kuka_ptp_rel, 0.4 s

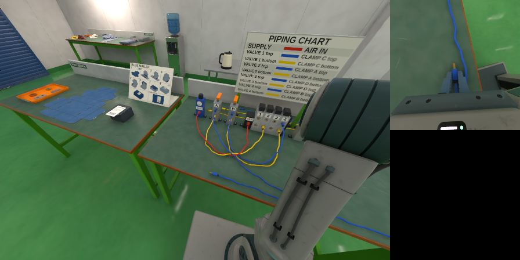R joints -14 16 -47 140 -31 24 99, 317 -243 15, -9 -42 -91, -98 20 0, 14. Torso joints 440. Base. Camera 3 173 607, 70 20 -68, 27 -96 0

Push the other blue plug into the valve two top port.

PTP_REL {A1 -7.22, A2 -5.75, A3 -2.46, A4 -2.07, A5 -6.44, A6 7.29, A7 1.35}
GRIP(0.1)
